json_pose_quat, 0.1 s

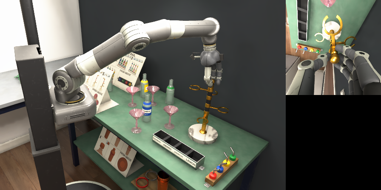R 743 -218 350, 15 -13 -98, 84 53 6, 18, tips 0 -18 176, 30 14 177, 0 23 180, -30 14 177. Base. Camera -112 -1099 879, 40 79 -47, 90 -44 3
{"arm": {"position": [0.743, -0.218, 0.350], "rotation": [0.098, 0.483, 0.870, -0.019], "gripper": 0.018, "thumb": [0.000, -0.018, 0.176], "index": [0.030, 0.014, 0.177], "middle": [0.000, 0.023, 0.180], "ring": [-0.030, 0.014, 0.177]}, "base": [0.000, 0.000, 0.000]}

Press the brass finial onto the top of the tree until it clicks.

{"arm": {"position": [0.744, -0.217, 0.352], "gripper": 0.003, "thumb": [0.000, -0.013, 0.174], "index": [0.030, 0.015, 0.177], "middle": [0.000, 0.015, 0.178], "ring": [-0.030, 0.015, 0.177]}}
